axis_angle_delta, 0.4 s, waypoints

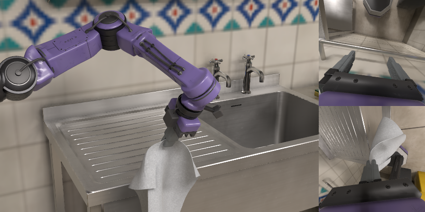R -93 -600 183, 49 17 -85, -87 0 -50, 2. L 552 -6 351, 0 0 -100, 0 100 0, 94. Camera -1068 -110 683, 85 -40 -34, -43 -90 0

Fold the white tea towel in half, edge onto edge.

right position: 0.0 0.0 0.0; gripper: 0.4
left position: 0.0 0.0 0.0
